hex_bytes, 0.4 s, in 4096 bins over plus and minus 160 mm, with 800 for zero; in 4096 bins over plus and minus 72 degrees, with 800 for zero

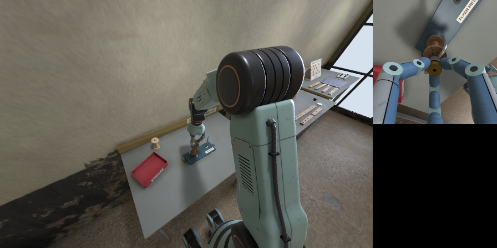R 51 570 467, -1 100 1, 58 1 -81, 17, tips 0 -17 146, 13 9 145, -16 8 145. Base. Head -32 43. Camera 735, 0 68 73, 100 0 0

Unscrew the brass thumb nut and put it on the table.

7F98067FB7FA8062E4FB080080080080680580D800800800800800800800800
